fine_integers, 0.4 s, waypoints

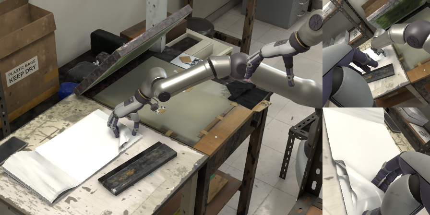R 759 -271 28, 0 4 -100, 100 5 0, 46, tips 16 20 137, 25 83 138, 5 82 138, -15 83 134. L 317 -48 426, 0 0 -100, -86 51 0, 106, tips 17 12 136, 28 -115 137, 6 -116 138, -18 -116 134. Camera 771 1292 1321, -7 -80 -60, -100 6 4
75911,-27052,2840,-21482,-22531,-441,4611,1641,1988,13684,2534,8280,13789,550,8218,13803,-1465,8299,13395,31741,-4757,42624,-15544,27297,-4,10560,1652,1208,13575,2840,-11490,13726,550,-11557,13784,-1765,-11606,13377

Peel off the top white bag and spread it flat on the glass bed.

75908,-27051,2240,-21469,-22524,-422,5122,1642,2068,13683,2634,9180,13789,550,9035,13826,-1565,9199,13395,31742,-4764,42624,-15543,27297,-3,10560,1652,1208,13575,2840,-11490,13726,550,-11557,13784,-1765,-11606,13377
